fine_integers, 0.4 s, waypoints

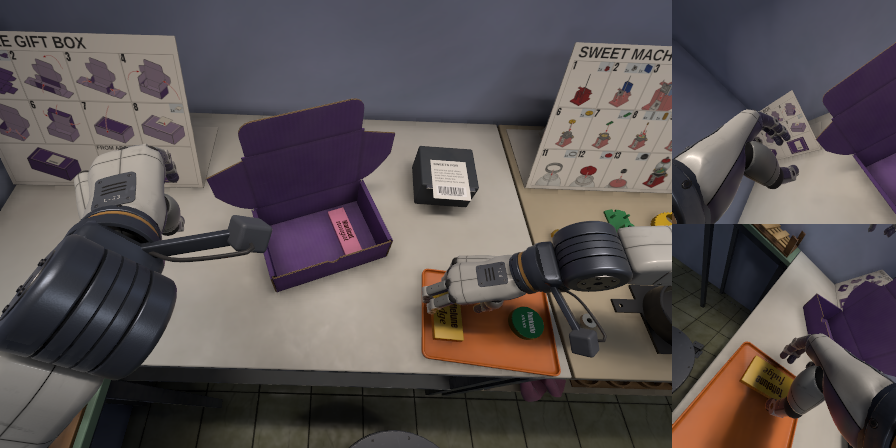R 403 -147 59, 0 0 -100, 38 93 0, 66, tips 15 6 124, 23 87 125, 6 87 125, -10 40 66, -21 39 59. L 591 228 290, 42 2 -91, -91 -3 -42, 40, tips 15 -20 125, 23 -74 126, 7 -74 125, -10 -40 66, -21 -39 59. Camera 314 118 631, 47 -18 -87, -31 -95 3
40300,-14740,5933,6064,30813,-4,6610,1493,602,12413,2347,8734,12537,607,8691,12488,-1007,4008,6583,-2132,3905,5924,59098,22799,28957,-20147,19387,-4252,3962,1473,-1951,12470,2349,-7413,12572,678,-7412,12503,-1022,-4001,6621,-2143,-3895,5932

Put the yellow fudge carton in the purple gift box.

39817,-14788,1842,5520,30908,-3,6619,1497,613,12415,2339,8779,12518,603,8702,12491,-1009,4008,6554,-2104,3906,5924,59066,22766,28980,-20141,19386,-4252,3918,1459,-1959,12472,2338,-7370,12566,685,-7342,12519,-1034,-4047,6538,-2115,-3892,5936
